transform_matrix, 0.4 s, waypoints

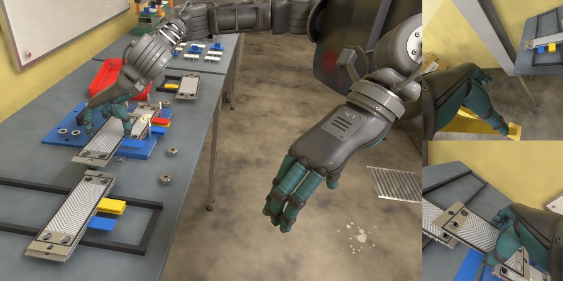R 636 -232 104, 0 0 -100, 76 -65 0, 71, tips 13 5 124, 24 90 125, 6 90 125, -10 43 56. L 496 235 229, 0 0 -100, -100 0 0, 96, tips 15 12 123, 21 -106 124, 4 -106 125, -12 -107 122. Base. Camera 792 433 533, -46 -69 -56, -85 53 5
right matrix: 0.650 0.760 0.000 0.636 0.760 -0.650 0.001 -0.232 0.001 -0.001 -1.000 0.104; gripper: 0.071; thumb: 0.013 0.005 0.124; index: 0.024 0.090 0.125; middle: 0.006 0.090 0.125; ring: -0.010 0.043 0.056
left matrix: 0.000 -1.000 0.000 0.496 -1.000 0.000 0.001 0.235 -0.001 0.000 -1.000 0.229; gripper: 0.096; thumb: 0.015 0.012 0.123; index: 0.021 -0.106 0.124; middle: 0.004 -0.106 0.125; ring: -0.012 -0.107 0.122
base: 0.000 0.000 0.000

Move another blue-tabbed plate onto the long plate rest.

right matrix: 0.646 0.763 -0.004 0.734 0.763 -0.646 -0.013 -0.124 -0.012 0.005 -1.000 0.096; gripper: 0.056; thumb: 0.015 0.031 0.122; index: 0.023 0.079 0.125; middle: 0.006 0.079 0.124
left matrix: 0.000 -1.000 0.000 0.496 -1.000 0.000 0.000 0.235 0.000 0.000 -1.000 0.229
